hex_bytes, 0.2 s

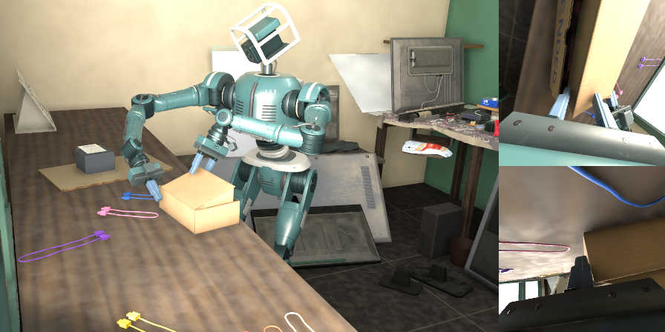R -281 668 1662, 53 61 -59, 76 -2 65, 0. L -153 604 1731, -42 86 -28, -71 -51 -49, 41. Base. Camera 1516, 1 31 95, 100 -3 0

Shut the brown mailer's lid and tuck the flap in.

800800800800800800FEF8067F37F886C801803A34800800800
